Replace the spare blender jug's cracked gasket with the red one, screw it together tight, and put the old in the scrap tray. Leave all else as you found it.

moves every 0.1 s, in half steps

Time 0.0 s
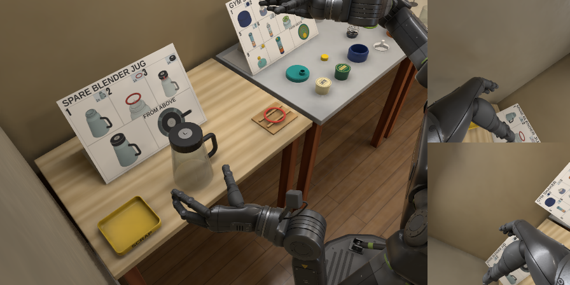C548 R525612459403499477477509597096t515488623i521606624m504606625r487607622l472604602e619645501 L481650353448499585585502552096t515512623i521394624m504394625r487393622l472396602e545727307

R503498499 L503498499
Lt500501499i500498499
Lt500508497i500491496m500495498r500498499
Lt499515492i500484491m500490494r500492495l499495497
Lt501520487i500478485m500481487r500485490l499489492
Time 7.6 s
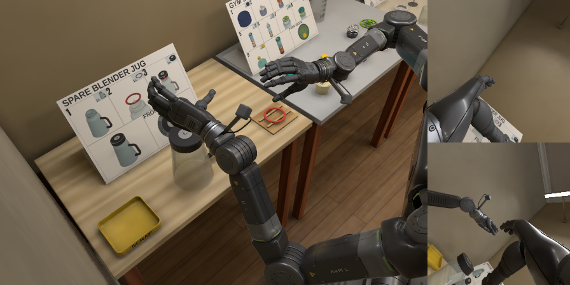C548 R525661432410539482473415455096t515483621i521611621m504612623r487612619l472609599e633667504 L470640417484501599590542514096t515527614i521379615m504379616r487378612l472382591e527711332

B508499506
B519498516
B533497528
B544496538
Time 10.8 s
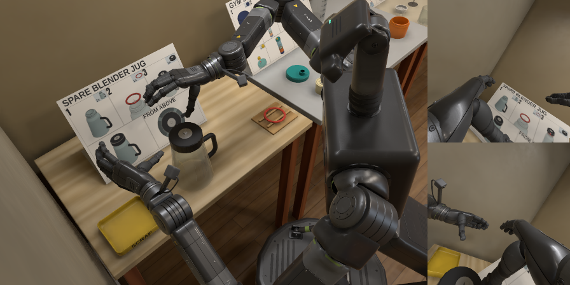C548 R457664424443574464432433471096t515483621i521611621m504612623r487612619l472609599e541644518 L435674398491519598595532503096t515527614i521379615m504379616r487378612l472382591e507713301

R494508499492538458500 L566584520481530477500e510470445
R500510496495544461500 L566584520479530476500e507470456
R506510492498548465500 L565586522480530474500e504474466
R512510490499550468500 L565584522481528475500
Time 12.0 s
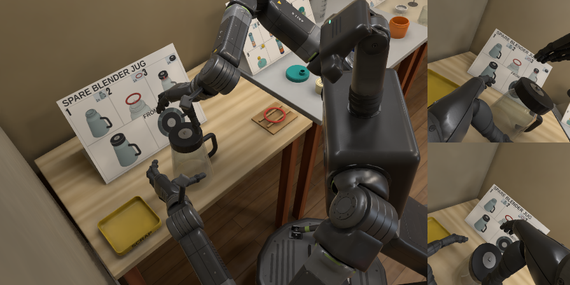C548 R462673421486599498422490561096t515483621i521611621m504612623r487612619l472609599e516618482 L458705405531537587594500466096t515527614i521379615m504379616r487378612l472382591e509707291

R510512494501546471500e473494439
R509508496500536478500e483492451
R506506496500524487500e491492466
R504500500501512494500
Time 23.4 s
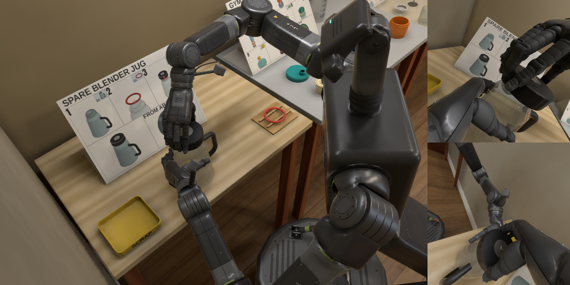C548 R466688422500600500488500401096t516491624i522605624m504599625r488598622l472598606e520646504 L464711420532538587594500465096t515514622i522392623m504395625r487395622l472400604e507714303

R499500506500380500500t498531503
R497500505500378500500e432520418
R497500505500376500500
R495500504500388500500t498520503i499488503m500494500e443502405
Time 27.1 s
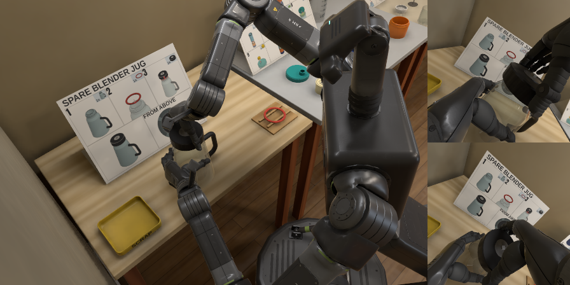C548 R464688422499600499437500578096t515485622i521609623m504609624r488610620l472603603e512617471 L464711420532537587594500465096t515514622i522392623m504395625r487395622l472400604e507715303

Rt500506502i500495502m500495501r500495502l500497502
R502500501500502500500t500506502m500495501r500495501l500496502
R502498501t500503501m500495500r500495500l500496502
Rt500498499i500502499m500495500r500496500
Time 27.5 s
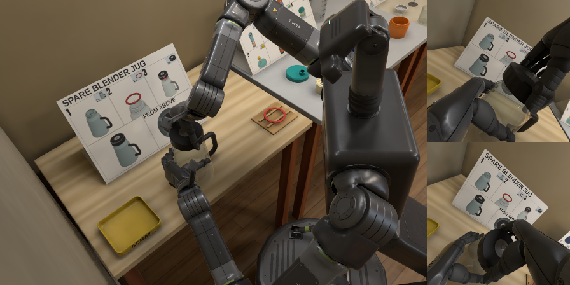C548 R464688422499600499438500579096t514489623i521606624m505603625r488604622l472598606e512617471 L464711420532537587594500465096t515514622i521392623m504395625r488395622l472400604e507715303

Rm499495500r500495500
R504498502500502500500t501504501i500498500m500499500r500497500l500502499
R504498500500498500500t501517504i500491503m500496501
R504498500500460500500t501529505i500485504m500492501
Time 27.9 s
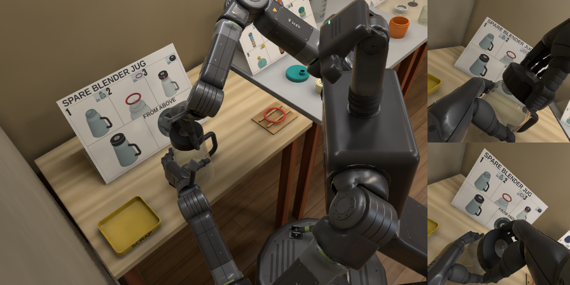C548 R464688422499600500438500579096t515491624i521604624m504602625r488599622l472598606e512617471 L464711420532537587594500465096t515514622i521392623m504395625r488395622l472400604e507715303

R505498498500416500500t500531504i500485504m500489501e526510572
R504498500500386500500t500533503i500479504m500484500r500499500
R504500500500378500500r500495500l500497501e544534610
R504500502500380500500
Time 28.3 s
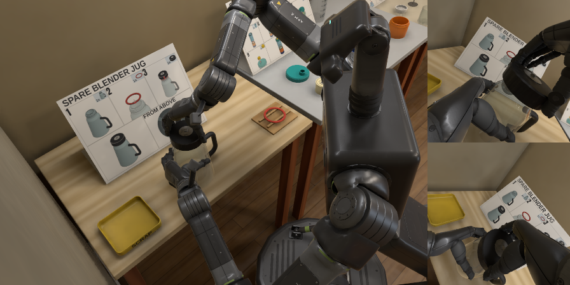C548 R465688421500600500403500526094t516493624i521602625m503601625r488598622l472597606e518620487 L464711420532537587594500465096t515514622i521392623m504395625r488395622l472400604e507715303

R505500503499382502500t499534503i499482504e546548594
R505500503499390502500r500496501
R504500502499400502500
R504500502500408500500
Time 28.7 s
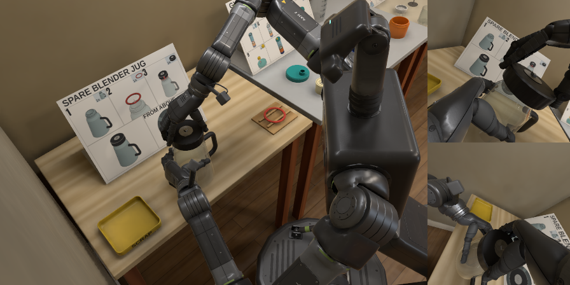C548 R466687421500600500411500454096t516491624i521604625m503600626r487596622l473592608e525630502 L464711420532537587594500465096t515514622i521392623m504395625r488395622l472400604e507714303

R503500504499410502500
R503502504499410502500t498536503m502487500r500499500
R502502505499410502500
R500500504500404500500e463552484
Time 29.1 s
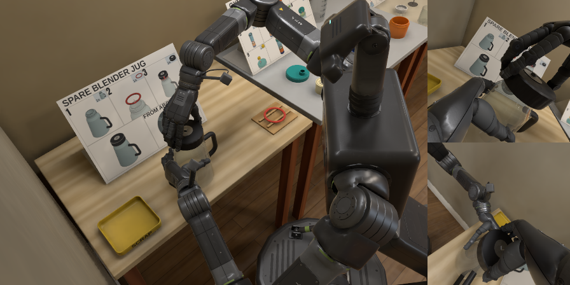C548 R466687422500600500452499412095t516491624i521603625m504600626r487596622l473592608e523641506 L464711420532537587594500465096t515514622i521392623m504395625r488395622l472400604e507714303

R500500504500394500500
R500500504500386500500
R500502504500380500500t496535503r501498500e433532430
R498500504502376501500
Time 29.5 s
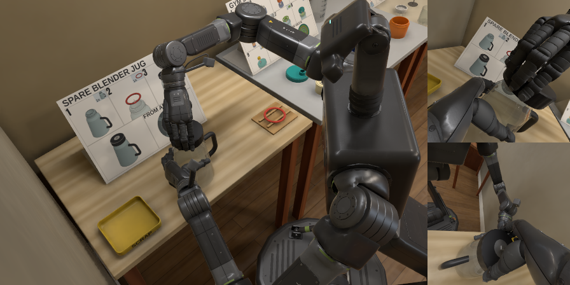C548 R466687423500600499523500403095t516491624i521603625m504600626r487596622l473592608e513649497 L464711420532538587594500465096t515514622i521392623m504395625r488395622l472400604e507714303

R496500503502376501500
R497496501500400500500e448502413
R498488499500446500500
R500484500
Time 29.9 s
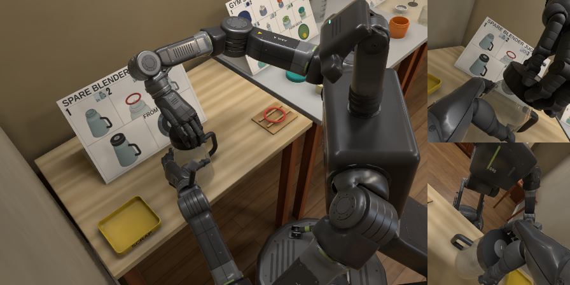C548 R466687423500600499577499437095t515491624i522603625m505600626r488596622l473592608e504650482 L464711420532537587594500465096t515514622i521392623m504395625r488395622l472400604e507714303

hold
Rt500535503m500487499r500497500
hold
hold
hold
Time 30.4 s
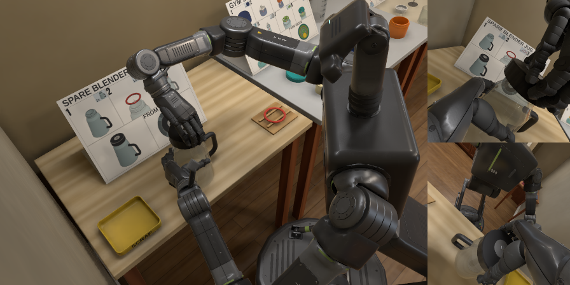C548 R466685423500600500578500437095t514492624i522603625m504600626r488597621l473592608e503649482 L464711420532537587594500465096t515514622i521392623m504395625r488395622l472400604e507714303

R504494500
R504490500t501535503r500496501 L502500501
R502482501
R504474502
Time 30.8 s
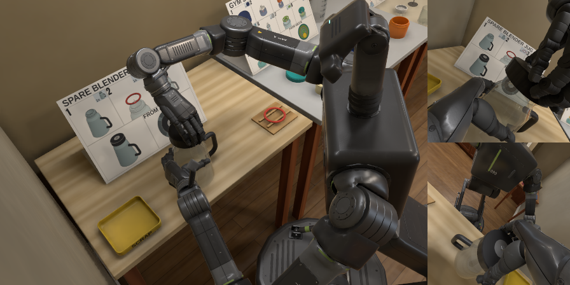C548 R466684423500600500578500437095t514492624i522603625m504600626r487596622l473593608e504648482 L464711420532537587594500465096t515514622i521392623m504395625r488395622l472400604e507714303

R507468504 Lt497478504i500511503m501507501r500505501
R523470512501500503500t501535503i498481504r501497500 Lt499493502i500503501m500502500r500502500
R542476524500502504500 Lt500501500i500499500m500499500r500499500
R571488541500506509500e549490579 Lt500501500i500498499m500498500r500498500l500498499
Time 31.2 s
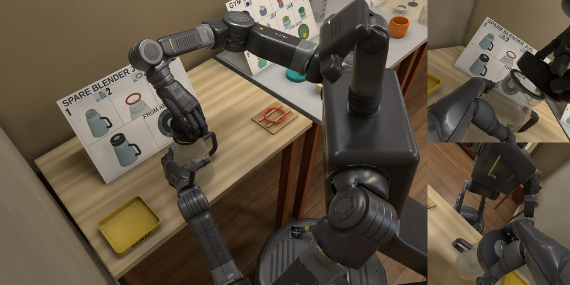C548 R469679425498600500577501437095t515492624i521603625m504600626r487596622l473593608e506646485 L463711420532537587594500465096t515516621i522392623m504395625r488395622l472400604e507714303

R592502554501510512500 L502496496t499500500i500497498m500498499r500497500l500497498
R599524557502512510500 L497486483t499500500i500497498m500497499r500497499l500497498
R593546555501510503500 L490472468t500503499i499493496m500495497r500495497l500493496
R580574546500510496500e568540573 L483460453499500502500t500508495i499488491m500490494r500493495l499487491
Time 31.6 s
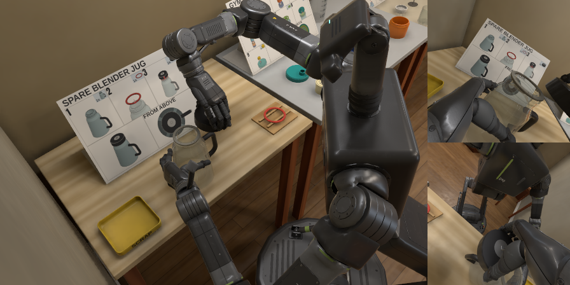C548 R486683436492600501573507432095t515492624i521603625m504600626r487596622l473593608e520648504 L463709417533538587594500465096t515518621i521391623m504391624r488391621l472395602e507713300

R569596540500510491500e563548561 L479454449495502504500t500497501i500497498m500501500r500504501l499497499
R560606537499508488500e556552549 L483452458489504508500t500487505i500511504m500507503r500505503l500507505
R558608536499508488500e553552541 L490450472483506516500m500512505r500510503
R554604535498508490500e552546535 L496446491474508525500t500494502i500507503m500499500r500502501l500504503
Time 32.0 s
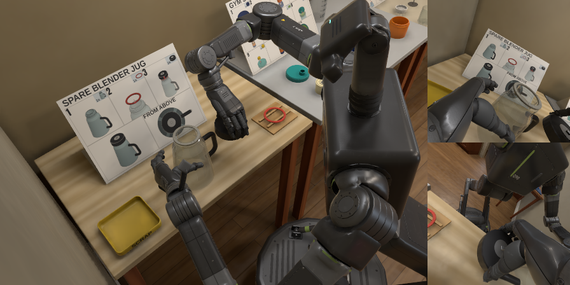C548 R499703443498600501569502427095t515492624i521603625m504600626r487596622l473593608e531658514 L459700409532545583593503463096t515511623i521394624m504394625r488394621l472396602e504704295

R552598531498508490500e548542529 L502444505466512532500t500489503i500502501m500501501r500503500l500502501
R543584526497506492500e537536519 L505440516460514534500t500499500i500502501m500503500l500502501
R533572519499504493500 L506442519458514534500i500503501r500502500
R521558511 L507446522457514536500r500501500
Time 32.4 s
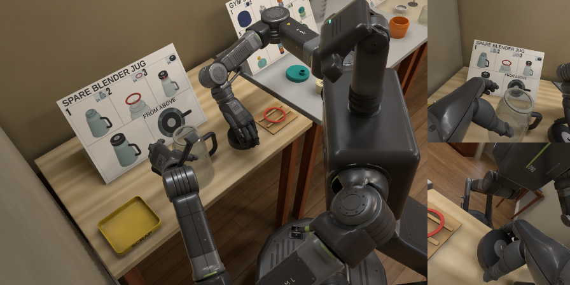C548 R508721449504600500565497424095t515492624i521603625m504600626r487596622l473593608e539665519 L459691411526570566588512453094t515506625i521397625m504397625r488397621l472401605e493693299

R511544505 L510450523457516536500
R504534500 L512454524457518536500
R503530499i497482504 L512460524458518534500
R503518499 L514464525456518534500
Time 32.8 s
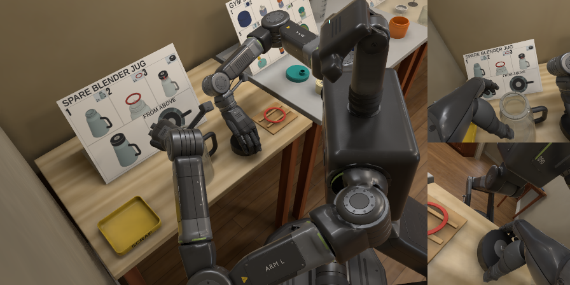C548 R509729450505600500565497424095t515492624i521603625m504600626r487596622l473594608e540669519 L460683415512591540578516439095t515508624i521399625m504398625r488398621l472401605e484678310

R501510498 L518468527456520534500e468418562
L519474528455520531500
L519478528455520531500
L519480528455520531500
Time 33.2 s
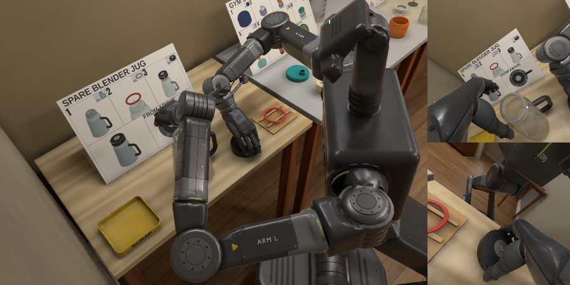C548 R509731450505600500565497424095t515492624i520603625m504600626r487596622l473594608e540669519 L463678419495599510566511426095t515508624i521399625m504398625r488398621l472401605e478663323

L520482526456520529500
Rt499534503m502487500r501496501 L519486521463518524500
R501500498t499525503i499486503m501490500r501497500 L512490515473512518500
Rt500508502i500496501m500497500r500499500l500501500
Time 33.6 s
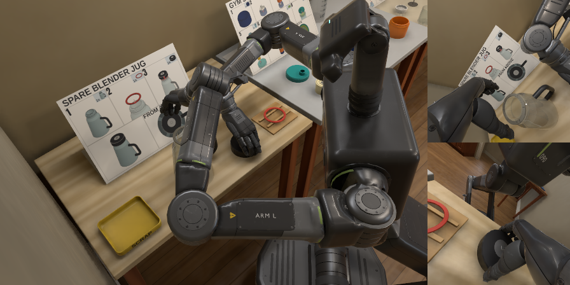C548 R509731450505600500565497424095t515492624i520604625m504600626r487596622l473594607e540669519 L465676423478597486555501417095t515508624i521399625m504398625r488398621l472401605e478652335

Rt500499500i500501500m500501500r500501500 L502496501495502504500
Rm500502500r500502500
Rt500500499i500502499m500503500r500503500l500502499
Rt500500499i500502499m500503500r500503500l500503499
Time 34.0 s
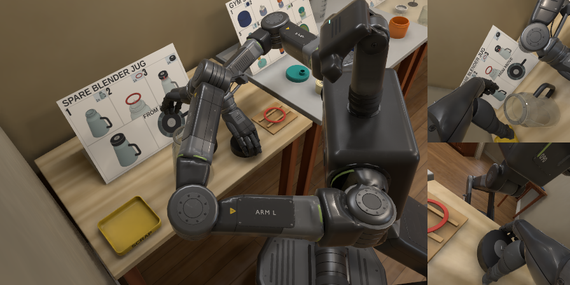C548 R509731450505600500565497424096t516488623i521605624m504602626r487598622l472595607e540669519 L465675423476596484555500416095t515508624i521399625m504398625r488398621l472401605e478651336

Rt500495497i500508496m500507499r500507500l500506497
Rt500491495i500509495m500510497r500513497l500509495
Ri500507495m500508496r500513496l500509495
Rt500497499i501506496m500505497l500509495
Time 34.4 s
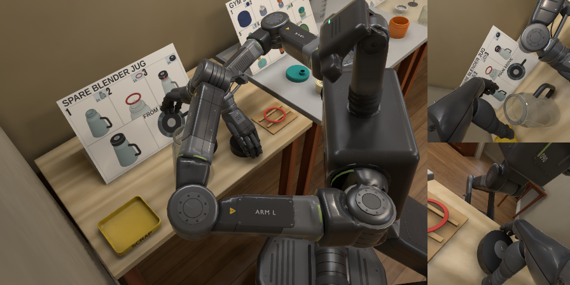C548 R509731450505600500565497424096t516481619i520611622m504611623r487610620l473602603e540669519 L465675423476596484555500416095t515508624i521399625m504398625r488398621l472401605e478651336

R503496499t501501501i501502498
R503484499t500501501l500504497
R503470499l499503497
R504454502t499500500
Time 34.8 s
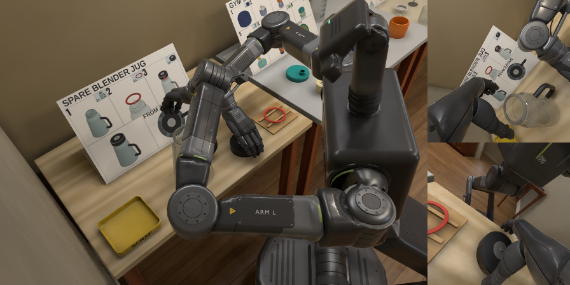C548 R509729450505600500565497424096t516481619i521613620m504613622r487613618l473607600e540669519 L465675423476596484555500416095t515508624i521399625m504398625r488398621l472401605e478651336

R512446511499502502500t499503502i500498502m500497502r500497502l499496503e521474511
R531446532499504506500t500508504i500492504m500492503r500491504l499494504
R550456555498506513500i500493503m500496501r500494503l499499501 L504498497
R568468578496508516500t500509503m500498501r500494502l499500500
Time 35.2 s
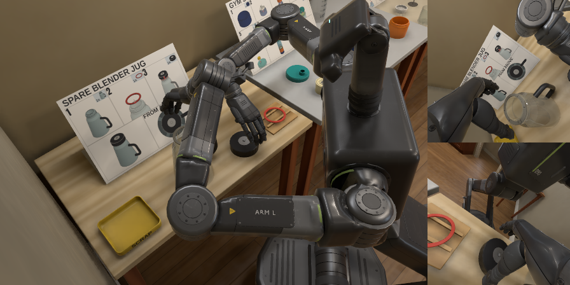C548 R514719456500600499564499423096t515487623i521607623m504607624r487607621l472602604e551664524 L465675423477596484555500416095t515508624i521399625m504398625r488398621l472401605e478651336

R580476590495510518500t500501501m500500501r500499500l500499501
R587484594493512519500t500502501i500498501m500497502r500496500
R589492590488510519500i500499501m500496501
R576502575486508515500t500503501i500499501m500495501
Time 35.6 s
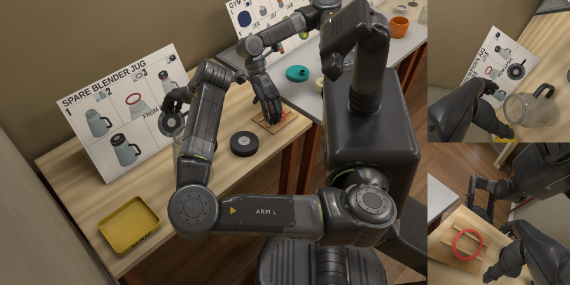C548 R529716474487599494558503418096t515490624i521605624m504605625r487603621l472600605e586661528 L466675423476596484555500416095t515508624i521399625m504398625r488398621l472401605e478651335

R558508554486506511500i500498501m500496500e616494476
R533508528490502506500i500497501
Rt500503501i500499500m500499500
R502498501500500500500t500513502i500495501m500497500
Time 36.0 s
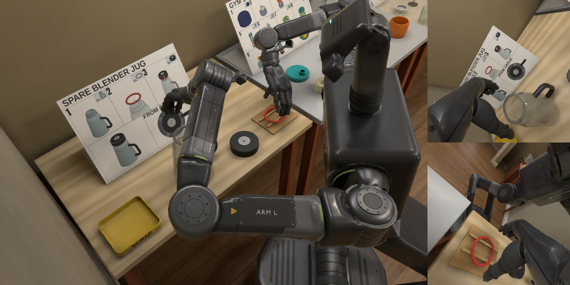C548 R537717481481597487556500417094t515492624i521602625m504602625r487602621l472600605e602660524 L466675423476596484555500416095t515508624i521399625m504398625r488398621l472401605e478652335

Rt499500500i500499500m501500500
R501498498t500497499m500501500
Rm500501500
hold
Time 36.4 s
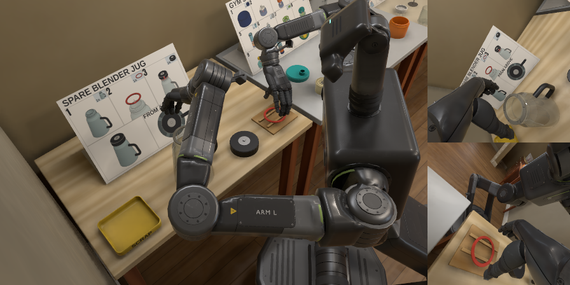C548 R537717481481597487555500417092t515494625i521601625m504601625r487602621l472600605e602660524 L466675423476596484555500416095t515508624i521399625m504398625r488398621l472401605e478652335

L500498496
hold
hold
hold
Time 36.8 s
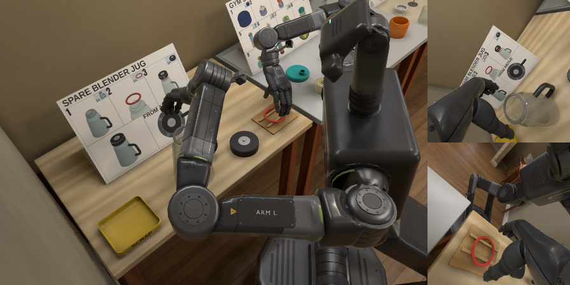C548 R537717481481597487555500417094t515492624i521601625m504601625r487602621l472600605e602660524 L465675423476596484555500416095t515508624i521399625m504398625r488398621l472401605e478652335

L502510496501500498500
L500522496
L501538494
L501544494
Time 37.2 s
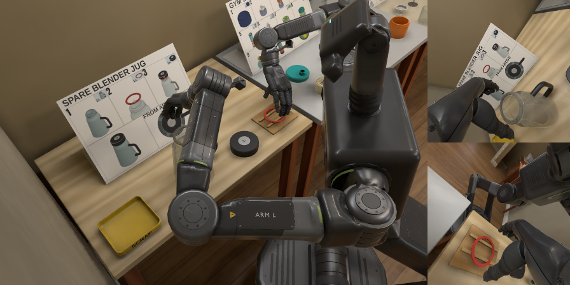C548 R537717481481597487555500417094t515492624i521601625m504601625r487602621l472600605e602660524 L466681423477596485555500416095t515508624i521399625m504398625r488398621l472401605e477654334

L500544496
L499536497503498499500
L501526498
L501518498
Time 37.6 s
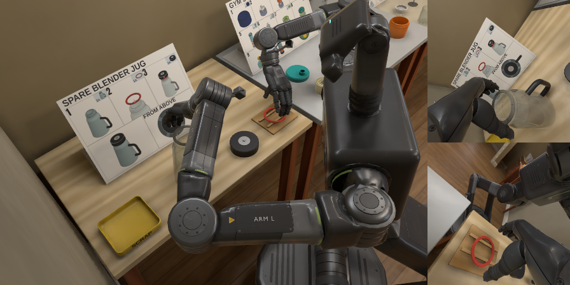C548 R537717481481597487555500417094t515492624i521601625m504601625r487602621l472600605e602660524 L465687422478596485555500417095t515508624i521399625m504398625r488398621l472401605e477659333

L501508498
hold
hold
Lt500493500i500507500m500506500r500506500l500505502
Lt500489500i500511500m500512500r500512500
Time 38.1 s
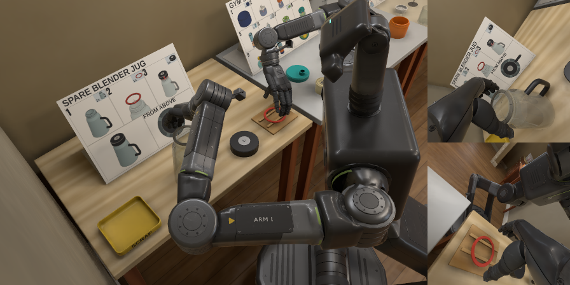C548 R537717481481597487555500417094t515492624i521601625m504601625r487602621l472600605e602660524 L465688422478596485555500417087t515504624i521403625m504401625r488401621l473405607e477660333

Lt500498500i500501500m500501500r500506500l500502501
Lt500499500i500501500m500501500r500501500l499501500
Lt500497500m500504500r500502500
Lt500495500i500503500m500503500
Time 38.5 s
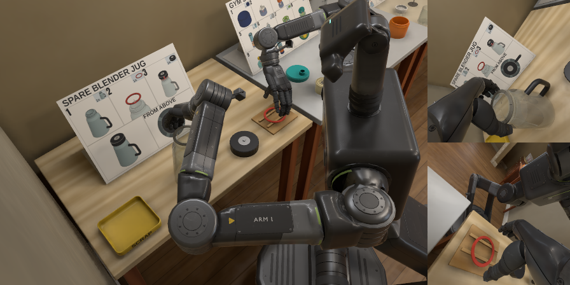C548 R537717481481597487555500417094t515492624i521601625m504601625r487602621l472600605e602660524 L465688422478596485555500417078t515499624i521406625m504407625r488407621l472408608e477660333

Lt500498500r500502500
Lt500499500m500501500r500504500l500501501
Ll501502501
Lt500498500
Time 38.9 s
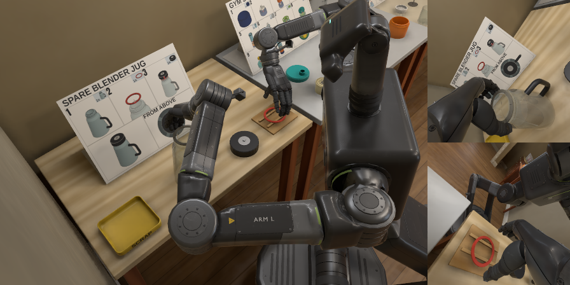C548 R537717481481597487555500417094t515492624i521601625m504601625r487602621l472600605e602660524 L465688422478596485555500417077t515499624i521406625m504407625r488411621l472409609e477660333

L502496496r500502500
L502490496
L501482498i500501500e501482503
L501474498l500501500
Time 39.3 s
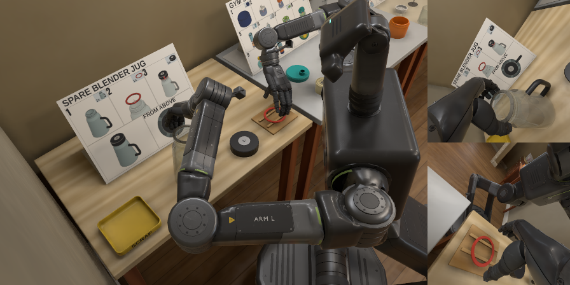C548 R537717481481597487555500417094t515492624i521601625m504601625r487602621l472600605e602660524 L465686422478596485555500417075t515498624i521407625m504408625r488413621l473410609e477659333

L497470492t500498500i500501500m500502500
L491470482502500501500i500501500r500501500
L477478466504500500500
L465488446507498499500t500498500i500502500l500501500
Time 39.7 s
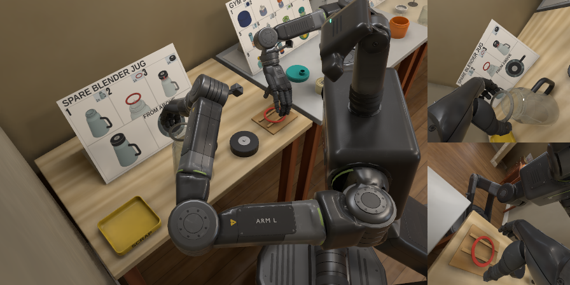C548 R537717481481597487555500417094t515492624i521601625m504601625r487602621l472600605e602660524 L463682418478597487555502417073t515496624i521408625m504409625r488413621l473411609e478656330

L449498424510496498500m500502500r500501500
L438508410510496498500
L431522406510496498500r500502500l500501500
L432540413508494497500i500501500
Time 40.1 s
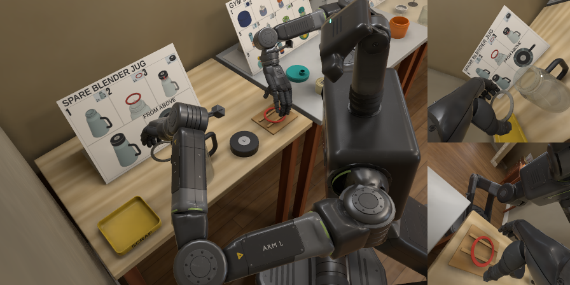C548 R537717481481597487555500417094t515492624i521601625m504601625r487602621l472600605e602660524 L450684402479598493558506419071t515496624i521409625m504410625r488415621l473413609e481662313

L431558424505492496500
L432574436500492496500m500501500e522536453
L431586442497492496500e517534466
L433592446497490496500t500499500
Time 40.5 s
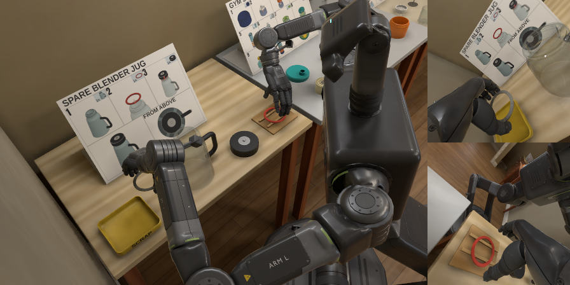C548 R537717481481597487555500417094t515492624i521601625m504601625r487602621l472600605e602660524 L437699390482598492562505422071t515495624i521409625m504410625r488415621l473413609e485669303

L435594447496490495500
L435592447496490495500i500501500l500501500
L441582452497492496500m500501500
L455564461496494498500
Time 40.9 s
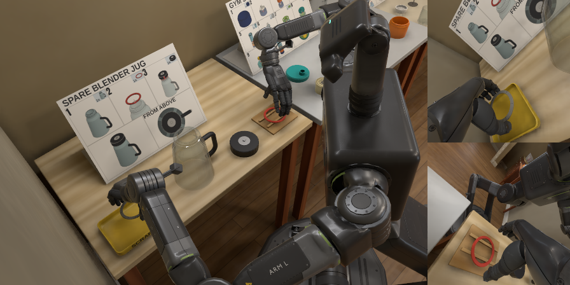C548 R537717481481597487555500417094t515492624i521601625m504601625r487602621l472600605e602660524 L425717380487598489567501426070t515495624i521410625m504411625r488415621l473414609e487677300

L474538476498496499500
L489516490
L499502497
R501498498
hold
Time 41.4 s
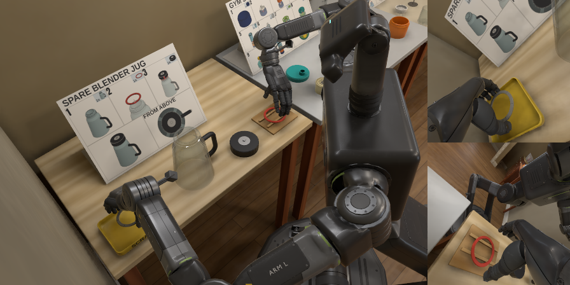C548 R537717481481597487555500417094t515492624i521601625m504601625r487602621l472600605e602660524 L423721378487598488568500427070t515495624i521410625m504411625r488415621l473414609e487679301

L501498498
L500504496506500501500
L500514496511502501500
L501526494517502502500
L501536494519502503500
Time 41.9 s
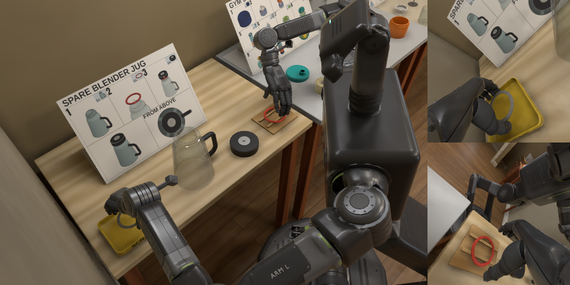C548 R537717481481597487555500417094t515492624i521601625m504601625r487602621l472600605e602660524 L422723378486599494567505426070t515495624i521410625m504411625r488415621l473414609e489681298

L501540494517500502500
L502536496e512516490
L501526498504500502500
L501516498
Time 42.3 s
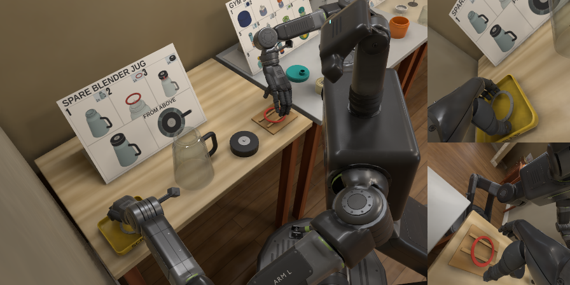C548 R537717481481597487555500417094t515492624i521601625m504601625r487602621l472600605e602660524 L422730378485599501567511427070t515495624i521410625m504411625r488415621l473414609e492685296

L502510496t500501500i500498500m500498500r500497500l499496500
L502510496t500506501i500494500m500494500r500490501l499491498
L500510496501500498500t500509500i500491500m500491500r500486500l500490497
Lt500511500m500492500r500489500l501492497
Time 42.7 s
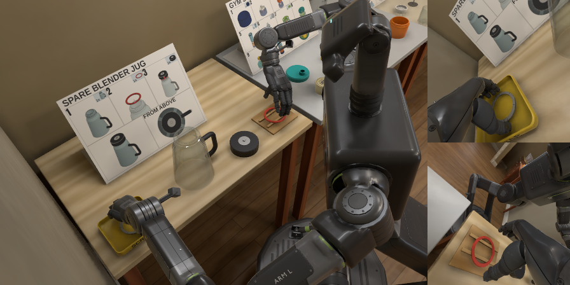C548 R537717481481597487555500417094t515492624i521601625m504601625r487602621l472600605e602660524 L422730378485599501567511426078t514498625i521404625m504405625r488406622l472407607e492685296

Lt501511499l500495498
L503510495t501509499l500497499
Lt502506499
hold
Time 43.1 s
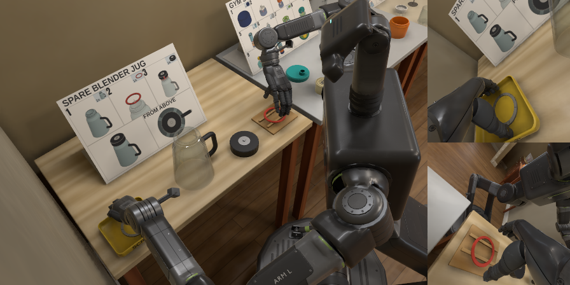C548 R537717481481597487556500417094t515492624i521601625m504601625r487602621l472600605e602660524 L422730378485599501567511427092t514508624i521401625m504401625r488401622l472401605e492685296

hold
L502506496t503501500m499499500
L502494496
L502478496t503500500
L504454500504500500500t502499500
L510438503509498496500t499501500i500497500m500497500r500496500l500497498
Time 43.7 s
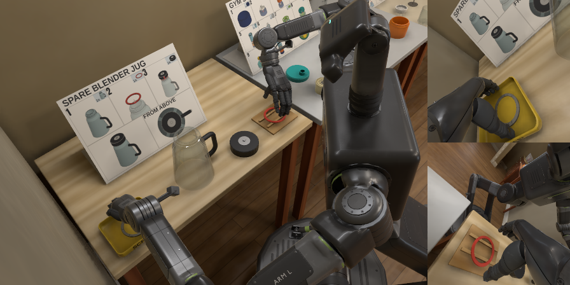C548 R537717481481597487555500417094t515492624i521601625m504601625r487602621l472600605e602660524 L423727378486599502567511427093t517508624i521401625m503400625r488401622l472401605e492684296

L525440513520494488500t499506498i500491498m501491499r500490499l500493496
L536452523532490478500t499512495i500487495m501486496r500486495l500489493
L547466531541488472500t499515493i500483491m500485493r500485492l500486490
L551472533548486468500t501514492i500488493m500490493r500490494
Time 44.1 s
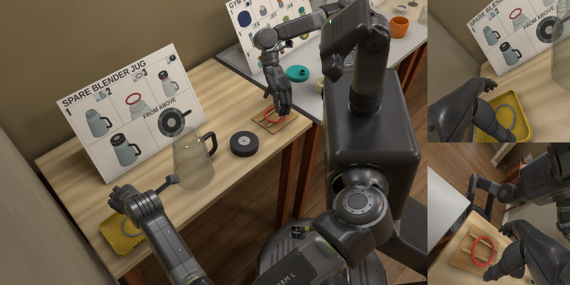C548 R537717481481597487555500417094t515492624i521601625m504601625r487602621l472600605e602660524 L429717383497598520573516433096t516519620i521388621m504387622r488387618l472390598e493683293

L554476535550486465500t499509494i500492494m500492494r500491494l500493494e522518480
L554476535548486464500t497504497r500495497l499496496
L552476535546488463500t499501498
L554480539546490463500t500500499
